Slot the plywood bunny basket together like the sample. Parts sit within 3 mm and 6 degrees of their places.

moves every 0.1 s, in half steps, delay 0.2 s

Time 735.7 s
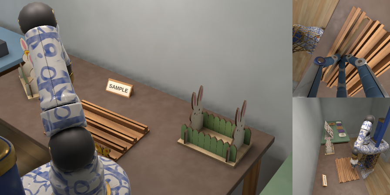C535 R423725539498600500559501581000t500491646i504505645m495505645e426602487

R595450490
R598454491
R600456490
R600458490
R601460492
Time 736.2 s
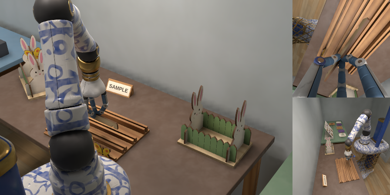C535 R451710536499600499560502580000t500491646i504505645m495505645e442592478

R601462492
R600464490499502498500
R600462490
R601462492
R603464491
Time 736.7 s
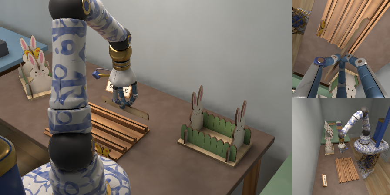C535 R478699533499600499560502580000t500491646i504505645m495505645e452589474

R603464491
R603462491500502500500
R601462492
R601464492
R603466491
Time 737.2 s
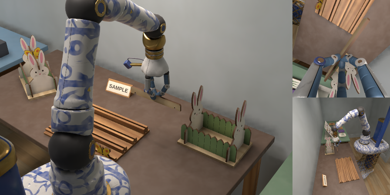C535 R506689531499600499561502579000t500491646i504505645m495505645e462590473

R603468491e539522517
R604470490499502498500
R604474490
R604478490
R603486491
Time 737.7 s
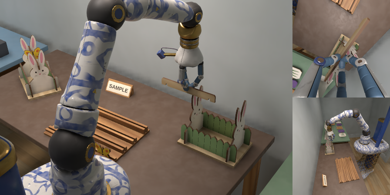C535 R534681528499600498562502579000t500491646i504505645m495505645e475597478

R589502491
R570516493
R539518496
R513514499
R502508499
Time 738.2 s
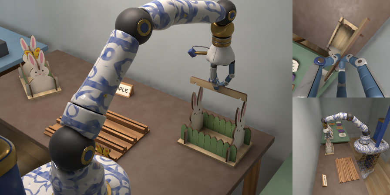C535 R554682526499600498561502579000t500491646i504505645m495505645e489608481

R500504500
hold
hold
hold
R498506501502498499500
R497518502503498501500
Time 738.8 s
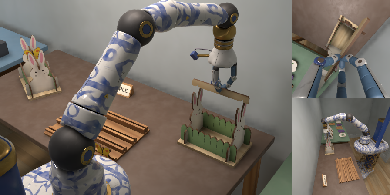C535 R555683526500600498561502579000t500491646i504505645m495505645e489608481

R497534499503498501500
R500548500
R500554500
R498554501
R500544500
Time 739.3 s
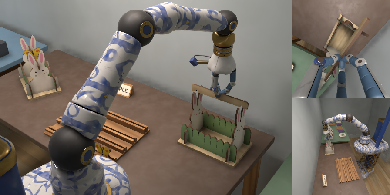C535 R554691526500600500560500580000t500491646i504505645m495505645e490609482

R500532500
R500524500
R500526500
R502528499
R502528499
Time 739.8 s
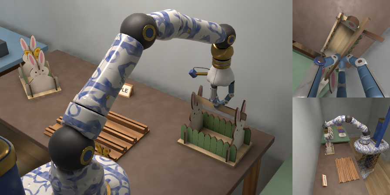C535 R554700527500600500560500580000t500491646i504505645m495505645e491611483

R501526502
R499526503
hold
R501518502
Ri466477463
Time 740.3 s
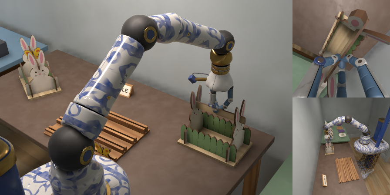C535 R554705527500600500560500580000t500491646i504506645m495506644e491613484

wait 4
R501518502501500502500
R501518502504500507500
R503518501504500507500
R503518501
R501516502501500502500
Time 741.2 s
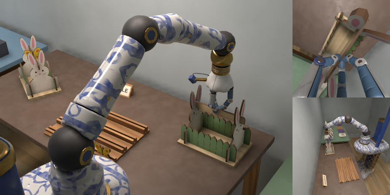C535 R554706527497600502560500580000t500491646i504506645m495506644e493613483

hold
R499518503
R499520503
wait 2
R501512502t500517490i480487484m519487485
R501506502t500499500i499500500m501500500
R501504502i501500500m499500500
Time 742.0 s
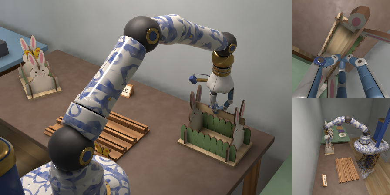C535 R553706527497600502560500580000t500491646i504506645m495506645e493613483

R498502501t500499500i501501500m499501500
R498488501t500499499i501500499m499500499
R498468501t500498499i501500499m499501499
R493440499t500492499i509504499m493503500
R482420496t500487500i514506500m488505501
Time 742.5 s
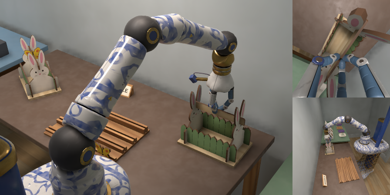C535 R553704527496600502560500580006t500487646i507508646m492507645e493613483

R457420492499500498500t500490501i513505501m488505502
R431432491m492503501
R406458488497498499500i504501501
R396482487t500499500
R394502486m499500500
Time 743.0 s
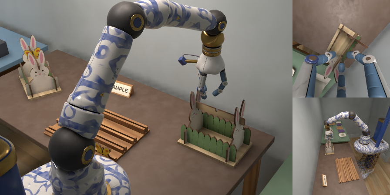C535 R542686526498600502560499580032t500476646i520513646m480512646e483601478

R394514486
R395524485497500499500
R395528485
R398532486
R398536486500498500500
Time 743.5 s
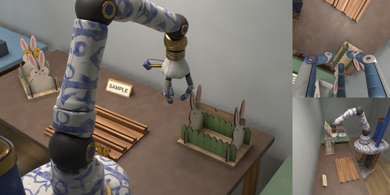C535 R511689521499600501560500580033t500475646i521513647m479512646e464587467

R399540488
R401540487
R404542487497500499500
R404542487
R404546487
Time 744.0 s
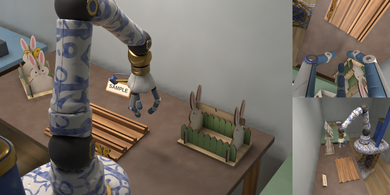C535 R484700518500600501559499580033t500475646i521513647m479512646e455584463

R405548486
R408554487
R414558489
R432556490
R452552492
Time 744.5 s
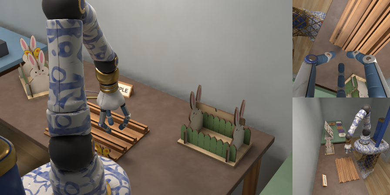C535 R459714515500600500560500580033t500475646i521513647m479512646e447586468

R475536496
R491520500
R500508500
R500504500
R500500500
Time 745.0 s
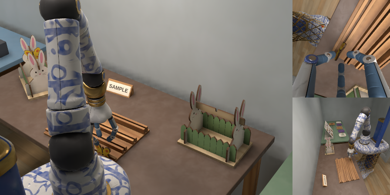C535 R452723514500600500560500580033t500475646i521513647m479512646e445589474

hold
hold
hold
R503508501t500504500i496497500m504498500
R504518503498500501500
R502522503t500504500i496497500
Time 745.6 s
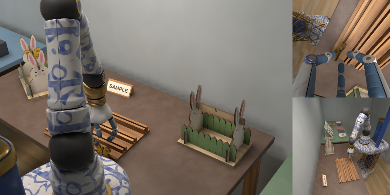C535 R452723514500600500560500580032t500476646i521512647m479512646e445590475

R501520502498500501500t500504500i496497500m504498500
R500520500t500504500i496498500m504498500
R499522498t500504500i495498500m504498500
R499520498t500504500i495498500m504497500
R501518497t500504500i495497500m504497500
